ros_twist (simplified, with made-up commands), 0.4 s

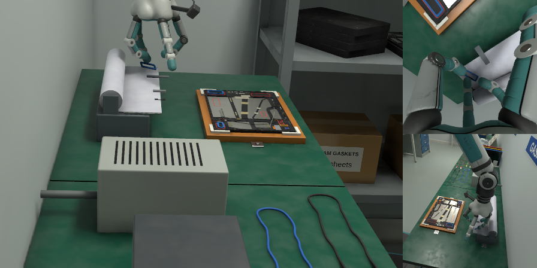R 677 77 92, 0 0 -100, 99 15 0, 30, tips 0 -24 131, 112 -36 130, 16 19 131, -16 12 150, -111 -36 130. Base. Camera 503 1506 488, 4 -93 -37, -100 -6 6

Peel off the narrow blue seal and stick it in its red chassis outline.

twist: {linear: {x: 0.000, y: 0.000, z: 0.000}, angular: {x: 0.00, y: 0.00, z: 0.00}}
gripper: {position: 0.023}
thumb: {thumb_x: 0.000, thumb_y: 0.000, thumb_z: 0.000}
index: {index_x: 0.000, index_y: 0.000, index_z: 0.000}
middle: {middle_x: 0.000, middle_y: 0.000, middle_z: 0.000}
ring: {ring_x: 0.041, ring_y: -0.012, ring_z: -0.020}
little: {little_x: 0.000, little_y: 0.000, little_z: 0.000}
cmd_vel: {linear: {x: 0.000, y: 0.000}, angular: {z: 0.000}}
